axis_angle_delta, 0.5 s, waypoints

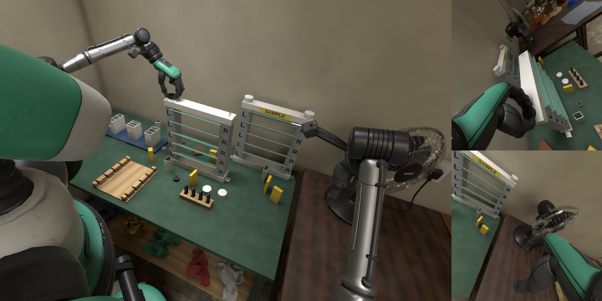R 599 -173 361, 1 -3 -100, 96 27 1, 66, tips 15 6 125, 23 87 126, 6 87 126, -10 40 66, -21 39 60. L 476 501 340, 1 0 -100, -71 71 -1, 22, tips 15 -29 124, 24 -66 125, 6 -65 125, -10 -42 56, -22 -41 51. Base. Camera 159 -281 721, 50 61 -62, 82 -57 10

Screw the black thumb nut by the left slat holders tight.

right position: 0.0 -0.1 0.0; rotation: 0.93 0.37 0.02 0.1; gripper: 6.5; thumb: 0.0 0.0 0.0; index: 0.0 0.0 0.0; middle: 0.0 0.0 0.0; ring: 0.0 0.0 -0.1; little: 0.0 0.0 0.0
left position: 0.1 -0.2 0.2; rotation: 0.01 0.00 -1.00 46.1; gripper: 0.6; thumb: 0.1 -1.9 -0.6; index: -0.1 0.8 -0.3; middle: -0.1 0.8 -0.3; ring: -0.1 -0.1 -0.1; little: 0.0 0.0 0.0
base: 0.0 0.0 0.0
